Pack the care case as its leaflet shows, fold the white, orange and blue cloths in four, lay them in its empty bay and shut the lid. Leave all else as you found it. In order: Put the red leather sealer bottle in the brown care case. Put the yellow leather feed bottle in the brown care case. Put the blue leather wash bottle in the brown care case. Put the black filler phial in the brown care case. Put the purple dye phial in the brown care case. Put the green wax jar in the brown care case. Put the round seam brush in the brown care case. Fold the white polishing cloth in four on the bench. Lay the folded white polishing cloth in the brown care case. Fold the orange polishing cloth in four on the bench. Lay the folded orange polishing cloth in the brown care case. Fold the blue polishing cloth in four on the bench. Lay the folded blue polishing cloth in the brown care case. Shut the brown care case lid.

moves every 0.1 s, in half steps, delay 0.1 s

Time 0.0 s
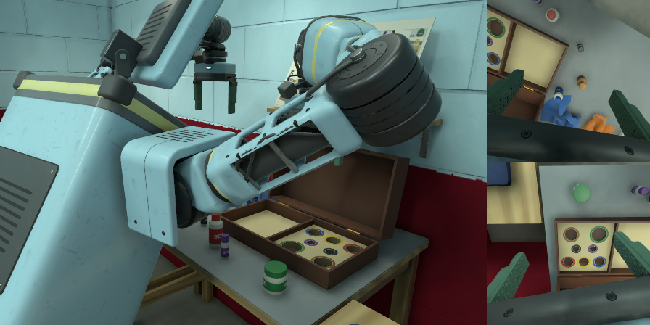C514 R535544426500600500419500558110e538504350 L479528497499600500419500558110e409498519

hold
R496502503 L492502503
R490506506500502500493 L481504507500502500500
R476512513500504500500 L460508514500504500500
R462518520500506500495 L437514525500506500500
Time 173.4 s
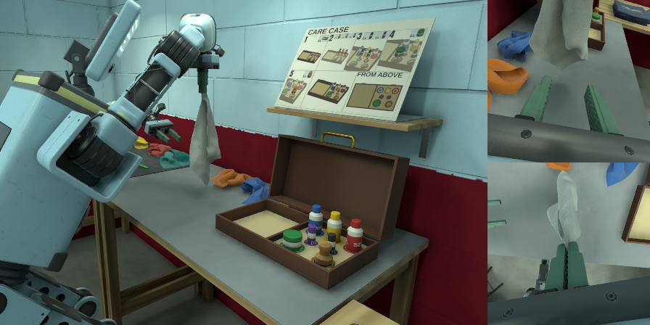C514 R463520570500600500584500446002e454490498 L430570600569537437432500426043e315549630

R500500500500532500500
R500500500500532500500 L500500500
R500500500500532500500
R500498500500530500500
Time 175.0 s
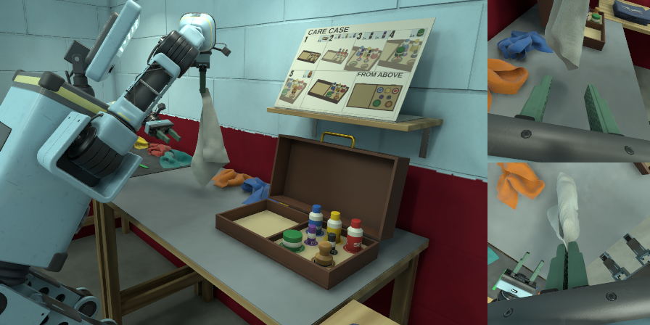C514 R463519570500600500507500400002e453490498 L430570600569537437432500426043e315549630

R500500500500532500500
R500498500500530500500
R500498500498530499500
R500500500498532499500e505504503
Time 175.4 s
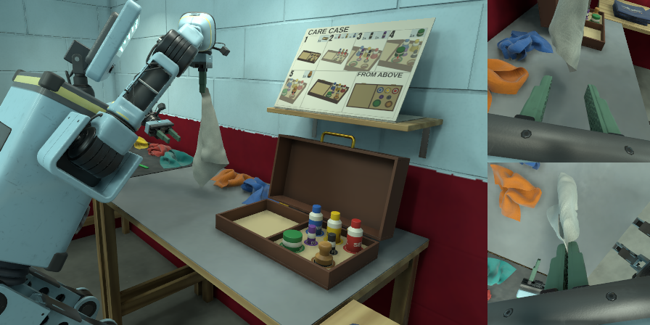C514 R463519570500600500483500401002e452489498 L430570600569537437432500426043e315549630

R500500500500532500500
R501500498500530500500
R500500500500530500500
R497500501500530500500
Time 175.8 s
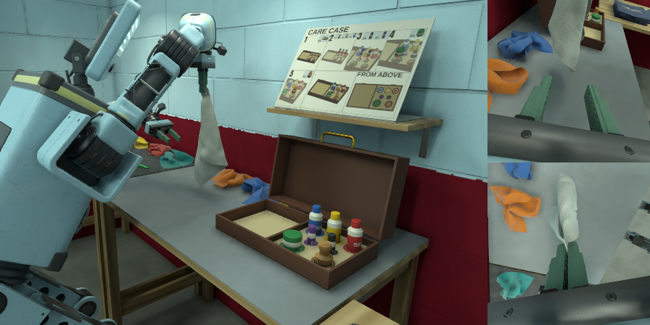C514 R463519570500600500461500408002e453489498 L430570600569537437432500426043e315549630

R500498500500532500500
R500498500500532500500
R500500500500532500500e505506503
R500500500500530500500
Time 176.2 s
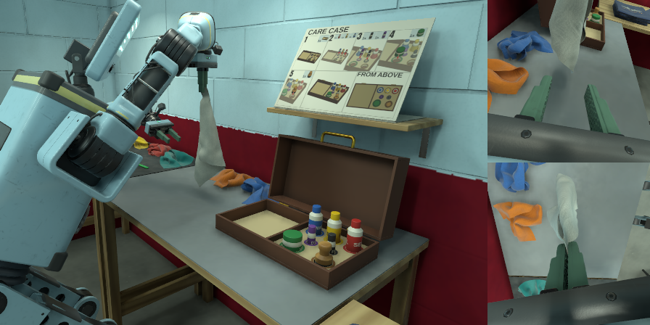C514 R463519570501600500441500420002e453489498 L430570600569537437432500426043e315549630

R503500499499532502500
R500498500500532500500
R497500501500528500500
R500500500500520500500
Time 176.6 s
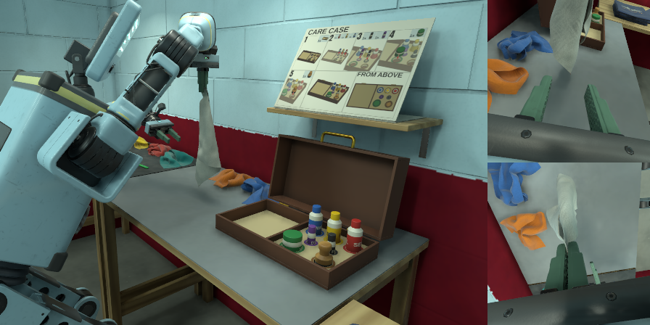C514 R463519570500600500424500435002e452489498 L430570600569537437432500426043e315549630

R502500501500512500500
R500500500500506500500
hold
hold
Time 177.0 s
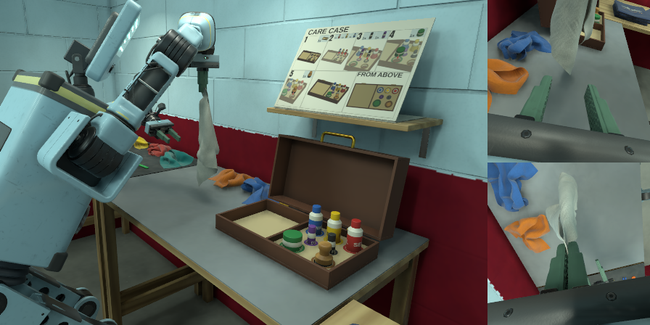C514 R463519570500600500420500439002e452489498 L430570600569537437432500426043e315549630

hold
hold
hold
hold
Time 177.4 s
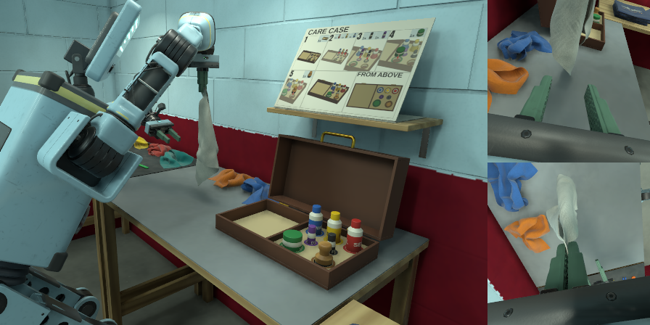C514 R463519570500600500421500439002e452489498 L430570600569537437432500426043e315549630

hold
hold
hold
hold
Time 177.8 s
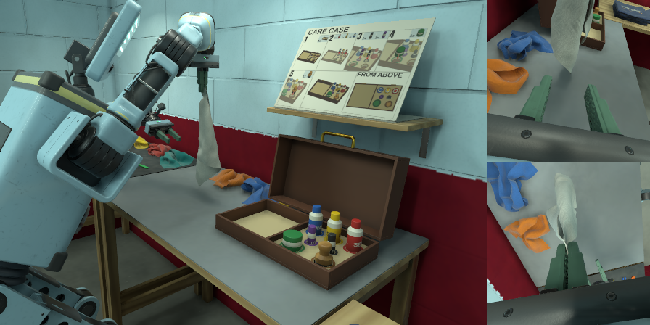C514 R463519570500600500421500439002e452489498 L430570600569537437432500426043e315549630

hold
hold
hold
hold
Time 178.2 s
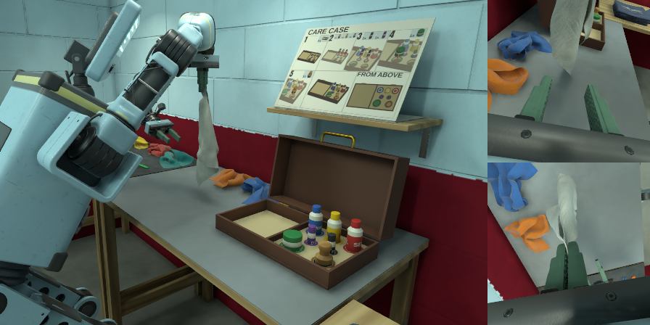C514 R463519570500600500421500439002e452489498 L430570600569537437432500426043e315549630

hold
hold
L502500490498498499500
L504502478497494496497
L508506460494488493500
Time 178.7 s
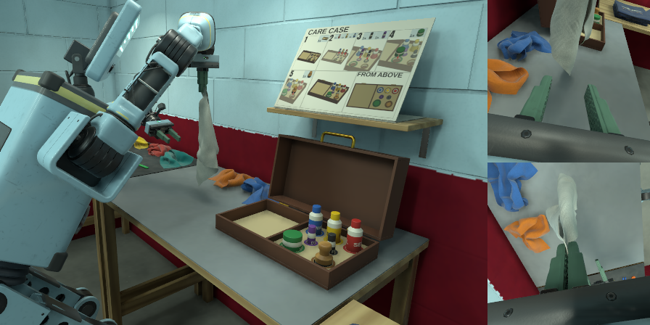C514 R463519570500600500421500439002e452489498 L430570599569536438433500426043e314549630

L511508443493482488495
L512508433490480484500e492506498
L513506431490478484496
L516506430489478486500
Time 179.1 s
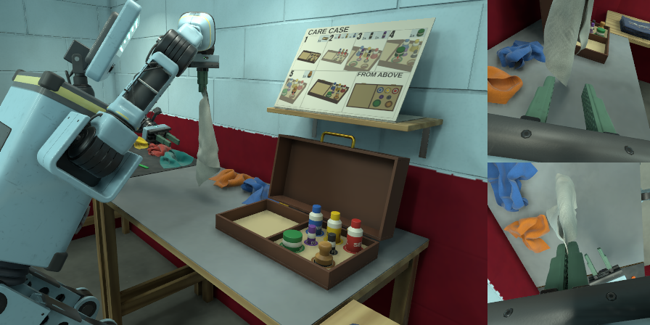C514 R463519570500600500421500439002e452489498 L433572586580526446444501417032e313550630

L517506433489480486497
L528506440493484488500
L542508454495488491500
L559510464
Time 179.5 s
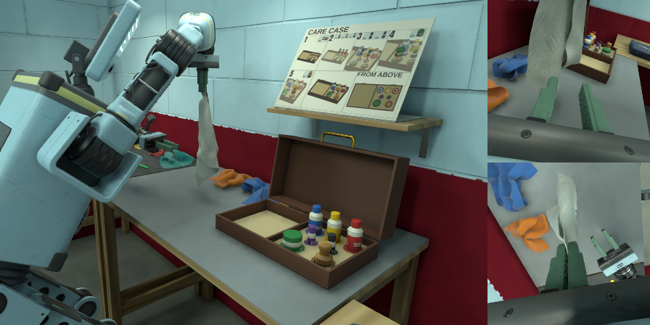C514 R463519570500600500421500439002e452489498 L438573573589515456455501410029e324547631

L564510473498498499497
L551508482
L531504490
L513500495
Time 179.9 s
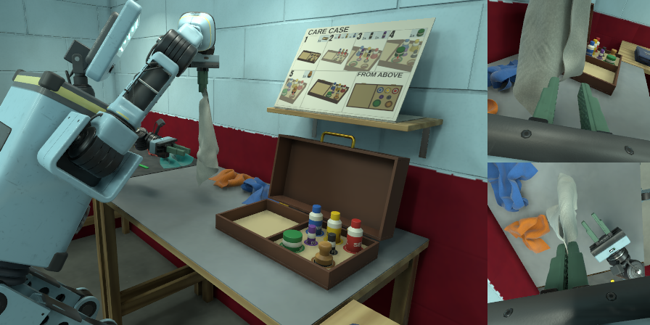C514 R463519570500600500421500439002e452489498 L449575567589514457457500410026e337547630

L503500499
hold
hold
L500500500
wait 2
L505500498
L512500494
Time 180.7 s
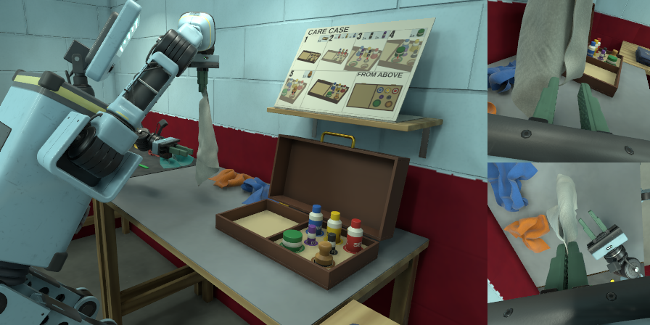C514 R463519570500600500421500439002e452489498 L450575567589514457457500410026e338547630

L522502491
L534504485
L540504481
L540504481
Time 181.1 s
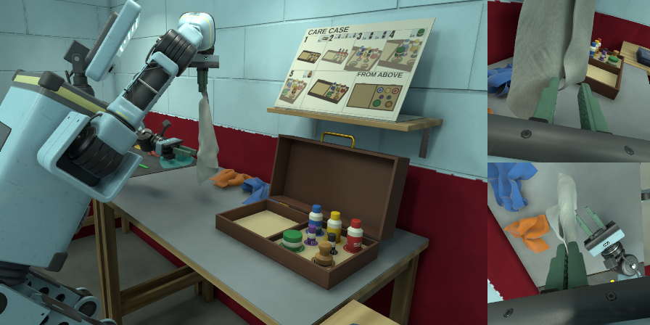C514 R463519570500600500421500439002e452489498 L456576565589514457457500410026e346547629

L530504488
L520502492
hold
L503500499
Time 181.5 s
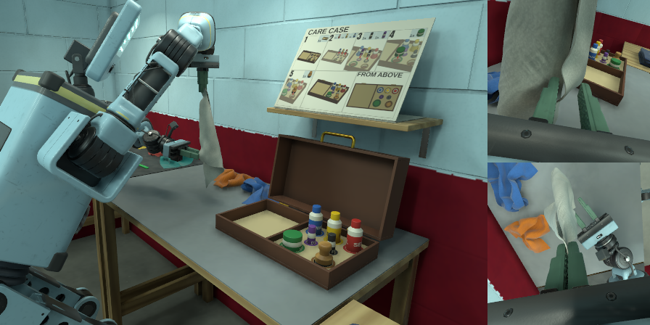C514 R463519570500600500421500439002e452489498 L462577562589514457457500410026e351547627

L500500500
hold
hold
hold
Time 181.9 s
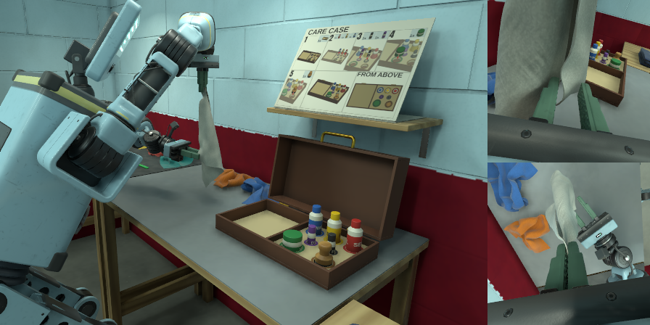C514 R463519570500600500421500439002e452489498 L462576562589514457457500410026e351547627

hold
L500500500500500500491
hold
L500500500500500500492
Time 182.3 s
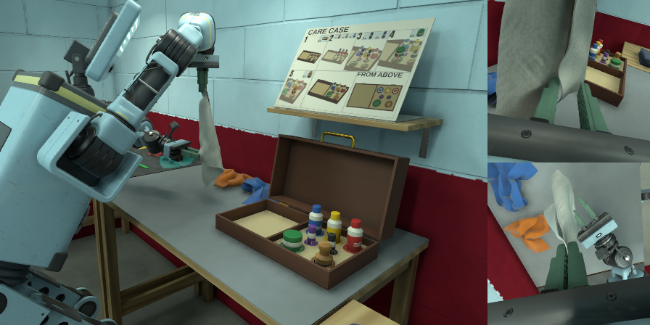C514 R463519570500600500421500439002e452489498 L462576562589514457457500410017e351547627

hold
L500500500500500500496
hold
L500500500500500500497
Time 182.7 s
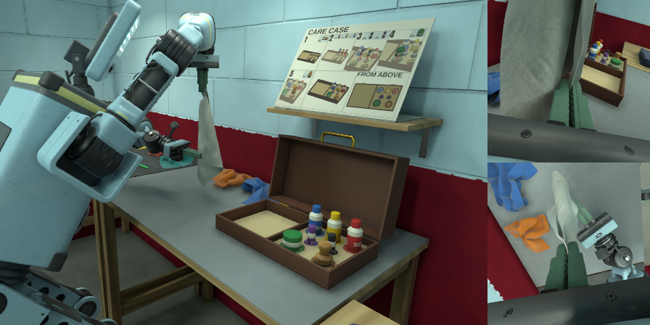C514 R463519570500600500421500439002e452489498 L462576562589514457457500410002e351547627

hold
hold
hold
hold
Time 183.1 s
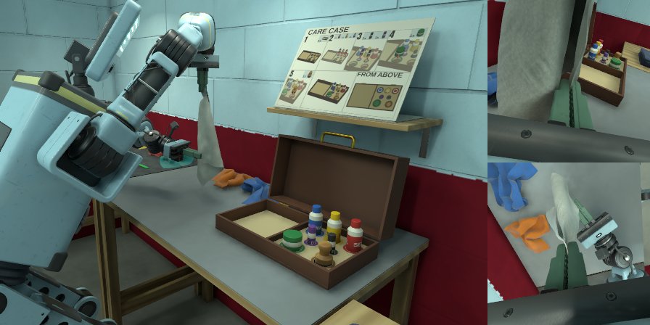C514 R463519570500600500421500439002e452489498 L462576562589514458457500410002e351547627

hold
hold
hold
hold
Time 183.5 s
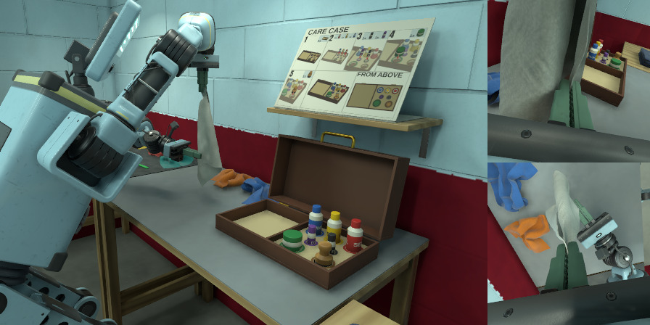C514 R463519570500600500421500439002e452489498 L462576562589514457457500410002e351547627

hold
hold
hold
hold
R503502499502500501500 L496498505502504501500
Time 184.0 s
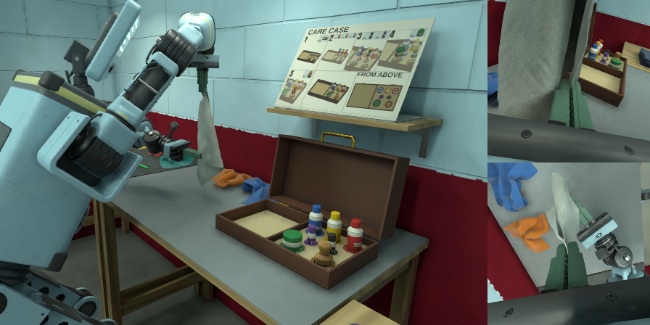C514 R463519570500600500421500439002e452489498 L462576562589514457457500410002e351547627

R504504497505500504500 L490496511503510504500
R505508494509498509500e531504473 L481494522504516506500
R506512492513498510500e547510462 L472490531506522507500
R507514490516496512500 L469488538507526508500
